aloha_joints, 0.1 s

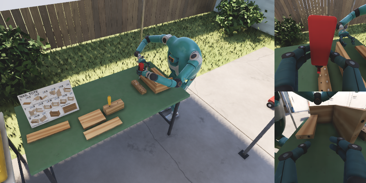R joints 24 72 -24 110 143 -55 -5, 369 -172 72, -2 96 -27, 100 3 0, 50, tips 0 -34 145, 12 32 146, -12 33 147. L joints 73 27 -4 72 95 -88 25, 598 26 237, -3 -94 -34, -98 9 -16, 35, tips 0 26 144, 12 -26 146, -12 -27 146. Torso joints 423. Base. Camera 1468 1262 1359, -41 -60 -68, -85 52 5
[1.278, 0.478, -0.068, 1.254, 1.660, -1.537, 0.429, 0.28, 0.000, 0.026, 0.144, 0.012, -0.026, 0.146, -0.012, -0.027, 0.146, 0.425, 1.250, -0.423, 1.912, 2.496, -0.968, -0.084, 0.40, 0.000, -0.034, 0.145, 0.012, 0.032, 0.146, -0.012, 0.033, 0.147, 0.423, 0.000, 0.000, 0.000]

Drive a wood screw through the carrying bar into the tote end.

[1.239, 0.425, -0.048, 1.269, 1.692, -1.492, 0.521, 0.16, 0.000, -0.013, 0.124, 0.012, 0.006, 0.133, -0.012, 0.006, 0.133, 0.424, 1.250, -0.423, 1.912, 2.496, -0.968, -0.085, 0.39, 0.000, -0.034, 0.145, 0.012, 0.033, 0.146, -0.012, 0.033, 0.147, 0.424, 0.000, 0.000, 0.000]
